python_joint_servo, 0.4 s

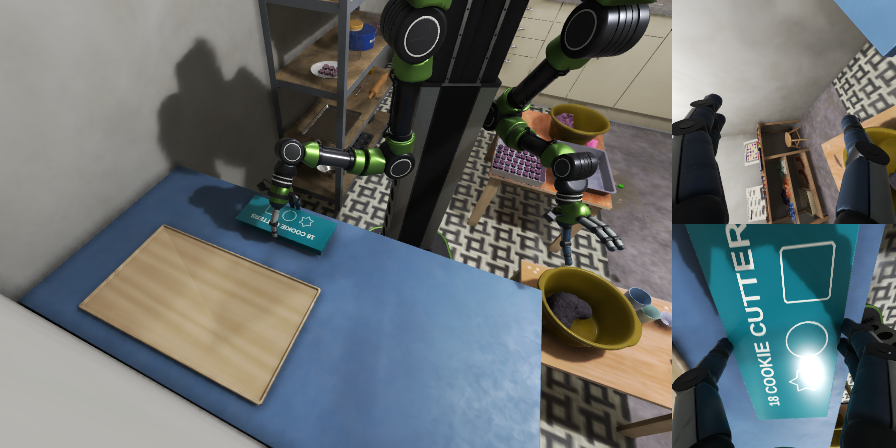R joints 78 -10 120 32 -84 131, 209 -553 839, 1 0 -100, -90 43 -1, 115, tips 0 -66 146, 12 66 147, -12 66 147. L joints 9 -35 140 0 -73 -1, 421 273 941, 94 14 -32, -31 -5 -95, 126, tips 0 75 145, 12 -74 147, -12 -74 147. Torso joints 614. Base. Camera 869 -416 1612, -64 3 -77, 2 100 1
right.servo_j([1.368, -0.169, 2.091, 0.555, -1.469, 2.289])
right.gripper.move(0.115)
right.move_thumb(0.000, -0.066, 0.146)
right.move_index(0.012, 0.066, 0.147)
right.move_middle(-0.012, 0.066, 0.147)
left.servo_j([0.161, -0.613, 2.444, 0.007, -1.280, -0.013])
left.gripper.move(0.126)
left.move_thumb(0.000, 0.075, 0.145)
left.move_index(0.012, -0.074, 0.147)
left.move_middle(-0.012, -0.074, 0.147)
torso.move(0.614)
base.move(0.000, 0.000, 0.000)

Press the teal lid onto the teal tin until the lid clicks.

right.servo_j([1.367, -0.174, 2.075, 0.554, -1.451, 2.278])
right.gripper.move(0.100)
right.move_thumb(0.000, -0.038, 0.149)
right.move_index(0.012, 0.044, 0.151)
right.move_middle(-0.012, 0.044, 0.150)
left.servo_j([0.160, -0.613, 2.444, 0.006, -1.280, -0.012])
